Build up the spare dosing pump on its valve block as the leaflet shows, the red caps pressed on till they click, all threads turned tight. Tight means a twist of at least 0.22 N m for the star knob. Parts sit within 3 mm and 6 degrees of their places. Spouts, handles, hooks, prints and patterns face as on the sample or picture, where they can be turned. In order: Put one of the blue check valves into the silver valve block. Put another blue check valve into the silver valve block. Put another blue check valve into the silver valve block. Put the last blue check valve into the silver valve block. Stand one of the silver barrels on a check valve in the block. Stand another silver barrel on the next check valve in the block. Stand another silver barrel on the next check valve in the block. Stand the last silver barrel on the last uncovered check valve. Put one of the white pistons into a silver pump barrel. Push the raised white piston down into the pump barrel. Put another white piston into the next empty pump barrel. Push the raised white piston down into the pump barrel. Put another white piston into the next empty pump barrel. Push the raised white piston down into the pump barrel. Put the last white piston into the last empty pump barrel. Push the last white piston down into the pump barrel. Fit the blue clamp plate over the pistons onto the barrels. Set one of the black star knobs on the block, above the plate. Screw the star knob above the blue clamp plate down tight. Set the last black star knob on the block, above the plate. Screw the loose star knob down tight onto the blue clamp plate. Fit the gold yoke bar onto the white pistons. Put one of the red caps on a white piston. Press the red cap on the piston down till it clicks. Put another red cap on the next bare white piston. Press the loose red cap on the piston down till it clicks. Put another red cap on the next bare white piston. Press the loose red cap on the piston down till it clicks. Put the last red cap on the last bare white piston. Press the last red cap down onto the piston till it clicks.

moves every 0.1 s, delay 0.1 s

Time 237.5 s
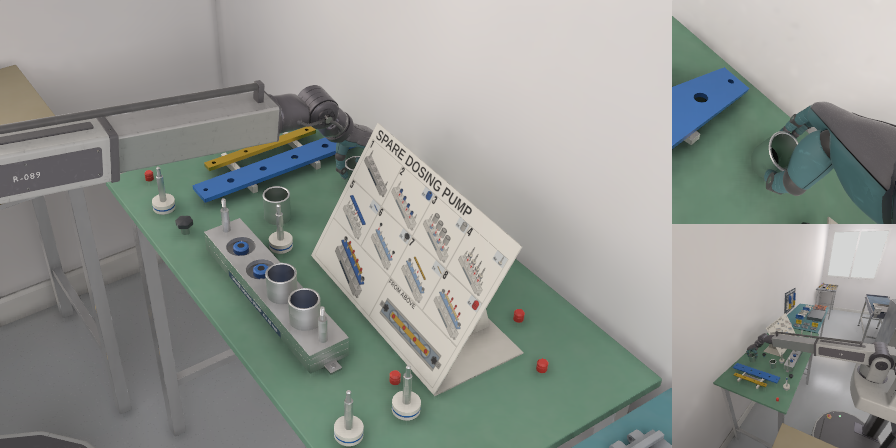C539 R512793664500600500581500558048t515514622i523577623m506577623r492530575l482532567e470738632

Rt504540486i498475495m500476492r500499496l502499496
Rr500499496l501499496
R501499499r500499496l501499496
R501494499t503539486m499477493r500499496l501500496
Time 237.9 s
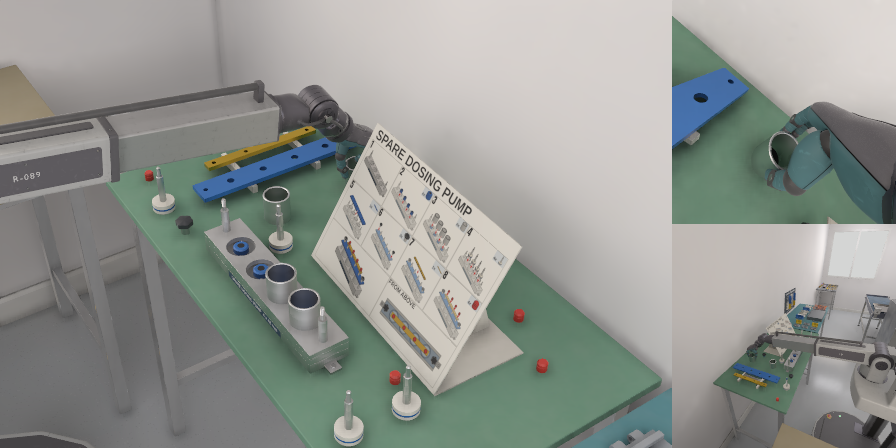C539 R512792664500600500581500558047t515514622i524576623m507577622r492529572l483530563e470738632

R500486499t503537488i498478496m499479494r500499496
R500476499500499500500t502533490i498482497m499482495r500499496l500500498
R500467499500498500500t502528492i498485498m499485496r500499496l500500498
R499457497500497500500t501522495i499488499m499488497r500500496
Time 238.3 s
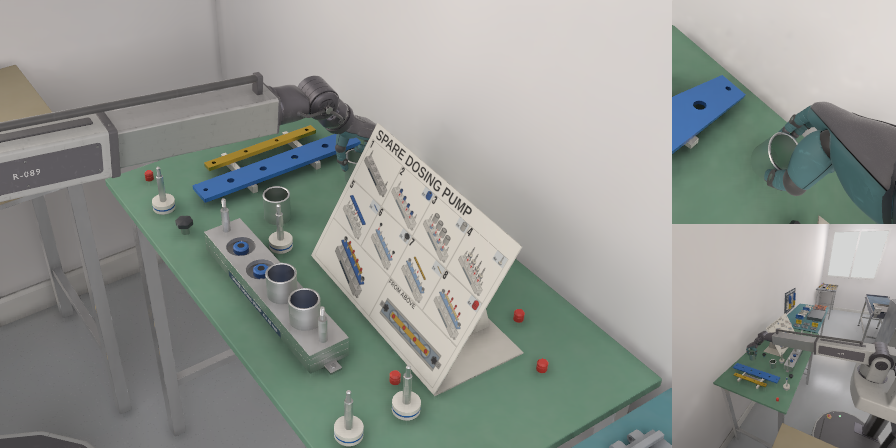C539 R512784663500600500580500559047t515514623i524576623m506576623r492528567l483530559e470730632

R497451494501497500500t501518496i499489499m500490498l500501499
R491453484500497500500t500515497i499490499m500491498r500500497l500501499
R485459474500497500500t500513497i499491499m500492498r500500497
R480471465500497500500t501516497i499490499m500490498r500501498
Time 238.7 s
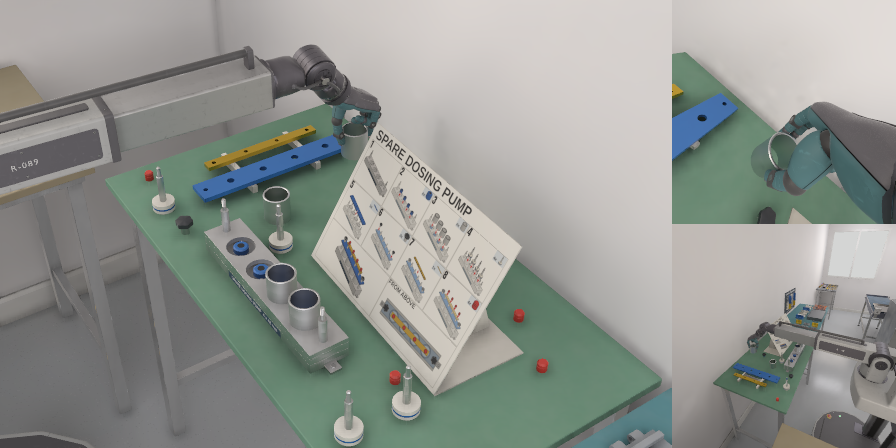C539 R508764657500600500578500563048t515513623i524576623m506577623r492528565l483531556e467714625

R477483458500497501500t502524494i499486498m500486496l501500501
R475493454500497501500t502531491i498482497m499483495
R475498454500497500500t502532491m499482495
R474500454500497500500t503533490r499500498
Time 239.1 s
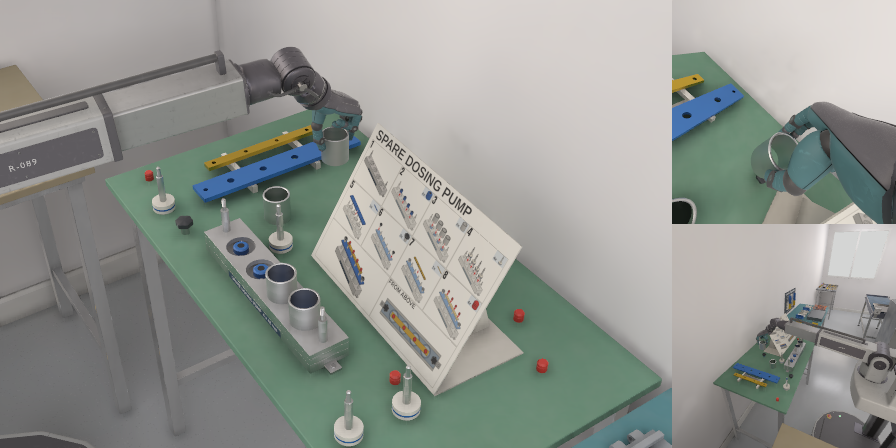C539 R498760638500600500575500566047t515514622i524576623m506576623r492529564l483531557e456710607

R474500453500497501500i498482497
R474500453500496501500t502531491m500483495
R475500454499496501500t502529492i498483497m500484495
R475500454499497501500t502526493i498485498m500485496
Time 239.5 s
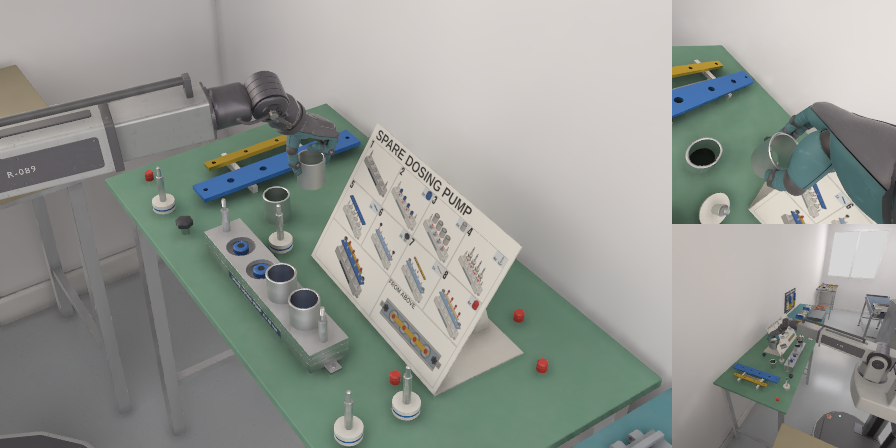C539 R486760618500600501571500570047t515514623i524576623m506576623r492529564l483531557e445711588

R475500454500497501500t501523494i499487498m500487496
R474500453500497501500t501521495i499488498m500488497
R475502453499497501500t501520496m500488497
R475507455499497501500t501521495
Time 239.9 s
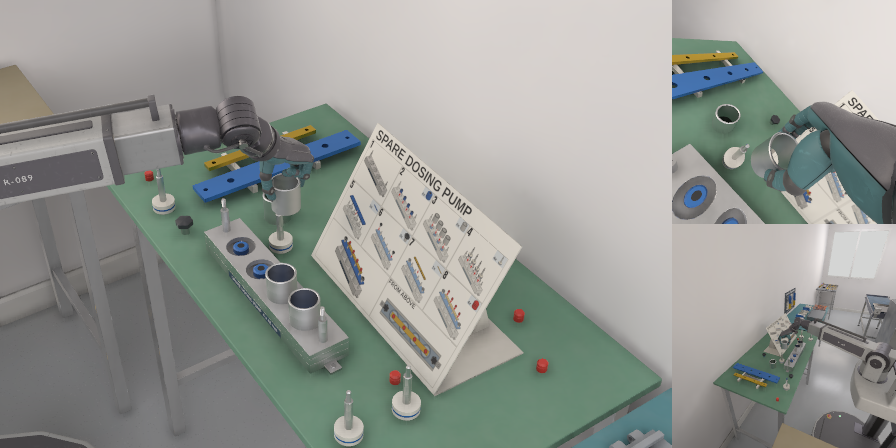C539 R475760598499600501568500573049t515513623i524576623m507577623r492529564l483531557e434711570

R477514458499497500500t501525494i498486498m499486496
R482523467499497500500t502531491i498483497m499483495
R489529477500497501500t503536489i498480497m499480494
R495530488t503537487i498479496m500480493
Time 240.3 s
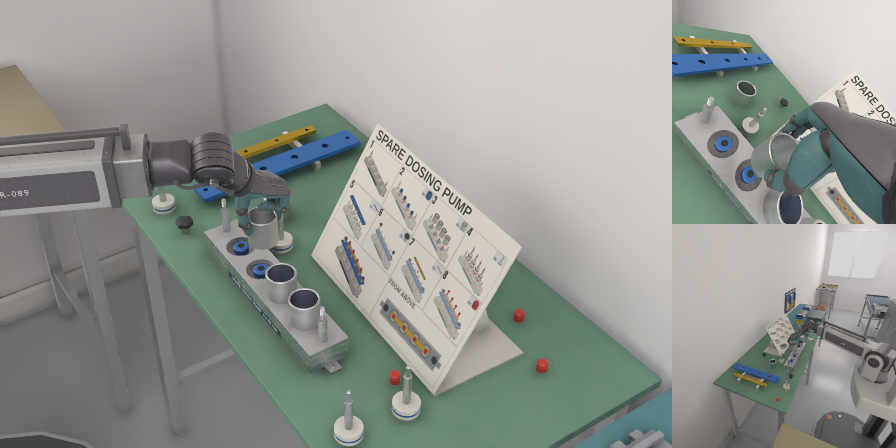C539 R466769584499600501564500576048t515513623i524576623m506577623r492529564l483531557e427718558

R498526495499499501500
R500518499t503536489m499481494
R501511500t502533490i498481497m499482494
R501505501t502529492i498484497m499484495
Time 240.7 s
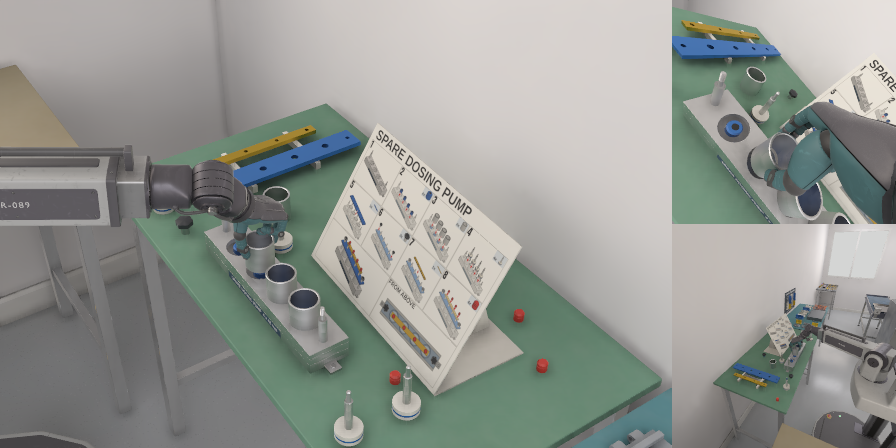C539 R466778582499600500564501577048t515513623i524576623m506577623r492529564l483531557e427725557

Rt501524494i498487498m500487496
Rt501519495i498489498m500489497
Rt500517497i499490499m500490498
Rt500517496i499489499m500489497
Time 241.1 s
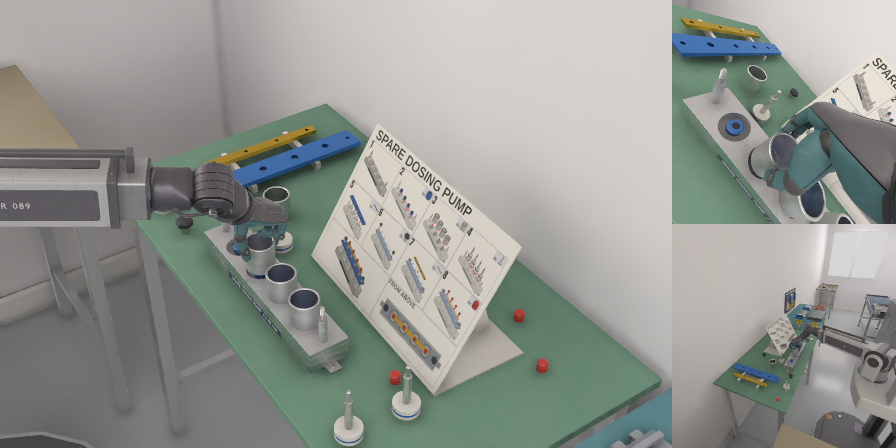C539 R466778583499600500564501577049t515513623i523577623m506577623r492529564l483531557e427726557

Rt501525494i499485498m500485496l500500501
Rt502534490i498481497m500481495
R500499501t503537488i498479496m500480494
Rt503538487m499480493
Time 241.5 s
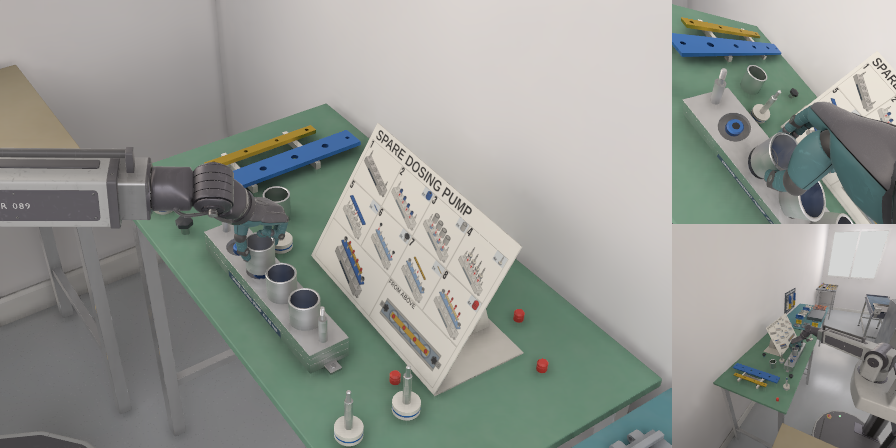C539 R466778583499600500564501577048t515513623i524576623m507577623r492529564l482531557e427726557

Rt503536488
Rt503535489i498481496m499481494
Rt503532491i498482497m500483495
R501500500t502526493i498485498m500486496l501500500
